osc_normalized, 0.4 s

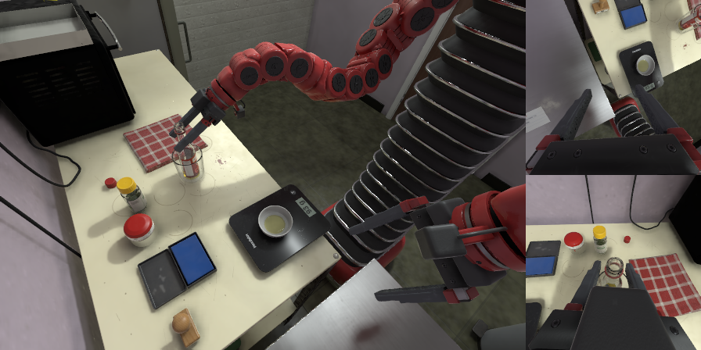R 791 -292 1098, 77 -13 -63, -17 -99 -1, 44. L 678 181 1187, 18 -32 -93, -30 -92 26, 80. Camera 893 187 1529, -39 -49 -78, -82 57 5

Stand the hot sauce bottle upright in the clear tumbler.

[-0.066, 0.009, 0.054, -0.002, -0.002, 0.000, -0.58, 0.000, 0.000, 0.000, 0.000, 0.000, 0.000, -1.00]
